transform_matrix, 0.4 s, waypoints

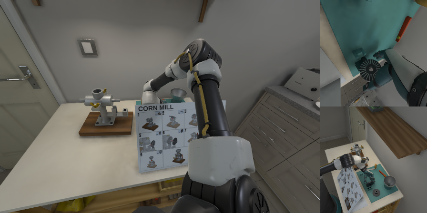R 334 -578 73, -75 -56 -36, 65 -50 -58, 96, tips 15 -11 123, 24 105 124, 6 105 125, -10 40 66, -22 39 60. Base. Head -52 34. Camera 100 -75 549, 45 -65 -62, -78 -62 8
matrix: -0.142 0.647 -0.749 0.334 0.662 -0.500 -0.558 -0.578 -0.735 -0.576 -0.357 0.073; gripper: 0.096; thumb: 0.015 -0.011 0.123; index: 0.024 0.105 0.124; middle: 0.006 0.105 0.125; ring: -0.010 0.040 0.066; little: -0.022 0.039 0.060
base: 0.000 0.000 0.000
head: -0.901 0.599

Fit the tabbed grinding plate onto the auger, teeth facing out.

matrix: -0.144 0.647 -0.749 0.329 0.661 -0.500 -0.559 -0.582 -0.736 -0.576 -0.356 0.070; thumb: 0.015 -0.012 0.123; little: -0.021 0.039 0.060
